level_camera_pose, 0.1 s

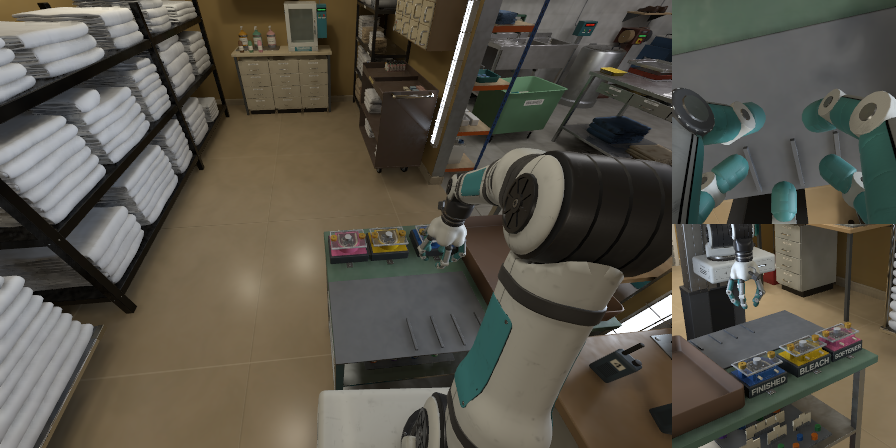R 310 626 508, 0 100 1, 50 1 -87, 50, tips 0 -33 147, 31 -11 147, 20 26 146, -19 27 146, -32 -10 147. Base. Camera 1674, 0 70 72, 100 0 0
R578657377500600501550501413050t500500500i500500500m500500500r500500500l500500500 B500500500

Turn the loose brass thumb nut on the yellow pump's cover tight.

R586656367500600500550500413050
